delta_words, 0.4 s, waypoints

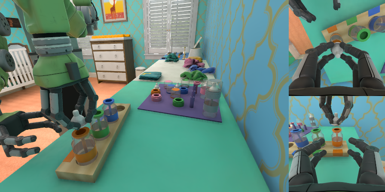R -274 225 291, 98 14 -15, -15 0 -99, 61, tips 18 -38 147, 18 38 147, -18 38 147, -18 -38 147. L -168 172 274, 1 100 2, 52 -2 85, 13, tips 19 14 146, 18 -15 147, -18 -14 147, -18 16 148. Base. Camera 322, -2 40 92, 100 5 0

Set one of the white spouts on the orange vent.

R right 0 open 1i500501500m500501500r500499500 L down 17 tipaway 0 close 13t500499500i500506498m500503498r500493498 B500500500
